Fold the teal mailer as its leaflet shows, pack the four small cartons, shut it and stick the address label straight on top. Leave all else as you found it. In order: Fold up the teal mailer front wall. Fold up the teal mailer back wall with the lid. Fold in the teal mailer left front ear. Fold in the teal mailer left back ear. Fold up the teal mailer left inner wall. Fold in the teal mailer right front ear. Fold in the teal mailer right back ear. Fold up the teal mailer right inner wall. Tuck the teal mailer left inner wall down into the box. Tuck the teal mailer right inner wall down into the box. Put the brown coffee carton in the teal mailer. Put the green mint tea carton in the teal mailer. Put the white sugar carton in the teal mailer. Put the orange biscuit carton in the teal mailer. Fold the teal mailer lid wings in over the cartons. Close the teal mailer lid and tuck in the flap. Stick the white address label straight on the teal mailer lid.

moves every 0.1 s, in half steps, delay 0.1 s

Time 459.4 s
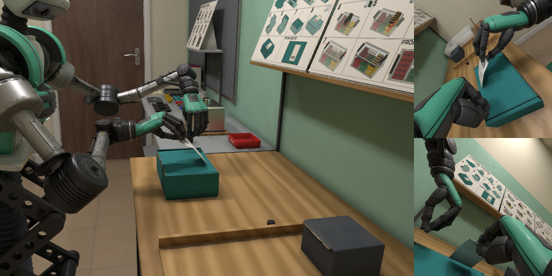C516 R481573510582554519554416505000t515540624i521551625m504553624r488551621l473549609e437572414 L489580541501600500467501595000t514461624i521452625m504451624r488449622l472447610e407561581

R496514500
R488518497
R478522495
R477526493
R478530495e493506495
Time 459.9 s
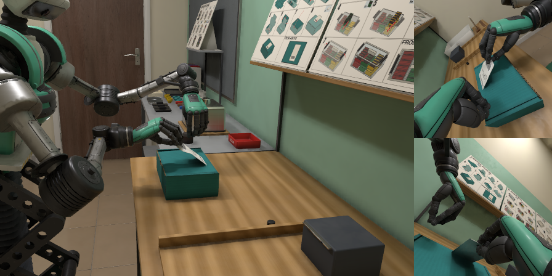C516 R479577510581554520554416506000t515540624i521551625m504553624r488551621l473549609e436573413 L489580541501600500467501595000t514461624i521452625m504451624r488449622l472447610e407561581

R482532496
R488534497
R490536497
R492534499
R496522500
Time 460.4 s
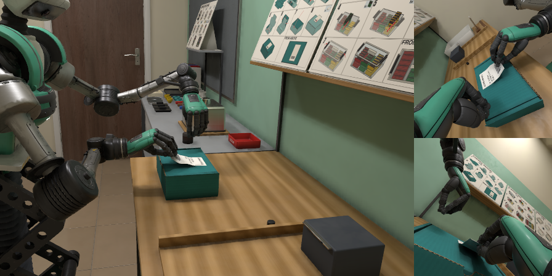C516 R475587509581554520554416506000t515540624i521551625m504553624r488551621l473549609e433575412 L489580541501600500467501595000t514461624i521452625m504451624r488449622l472447610e408561581

Lt501496499
hold
Li500498500
L500500496
L506504466
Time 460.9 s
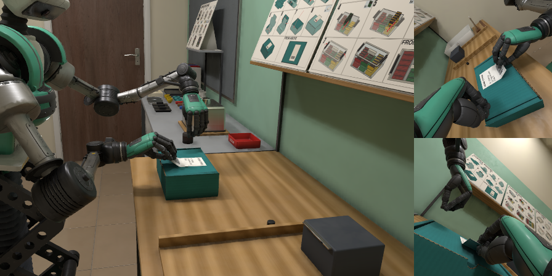C516 R475589509581554520554416506000t514540624i521551625m504553624r488552621l473549609e432576412 L489580541501600500467501595000t514461624i521452625m504451624r488449622l472447610e408561581

L510508437
L514510419
Ri500493496m501497498r500501500 L514512417500498500500
L514512417t501497499
L514514419
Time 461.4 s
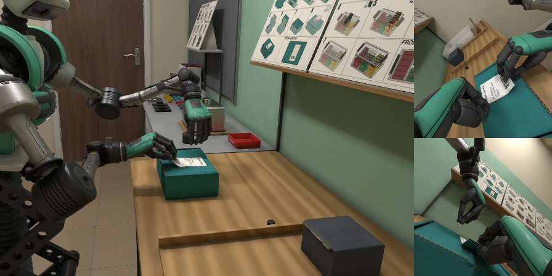C516 R475589509581554520554416506000t515540624i521551625m504553624r488552621l473549609e432576412 L492582524500600500467500594000t514461624i521452625m504451624r488449622l472447610e412562574

L510526431
L505540444
L500538468500498500500
L499524488
L500516500
